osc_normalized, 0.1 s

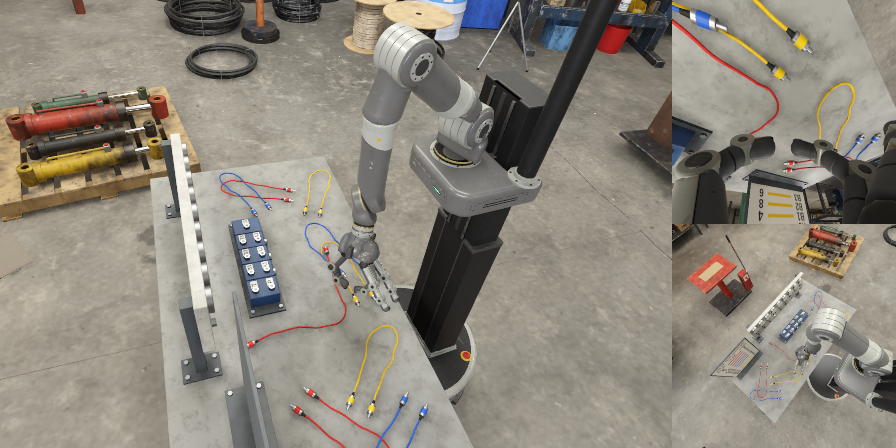R 421 156 954, 22 32 -92, -60 79 13, 18, tips 0 -23 157, 30 124 157, 0 18 159, -30 121 160. Base. Camera 835 868 1989, -32 -65 -69, -93 37 8

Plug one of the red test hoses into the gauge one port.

[0.035, 0.011, 0.138, 0.002, -0.069, 0.095, 0.91, 0.000, 0.030, -0.015, 0.000, -0.024, 0.022, 0.000, -0.048, -0.026, 0.000, -0.012, 0.012, 0.000, 0.000, 0.000]
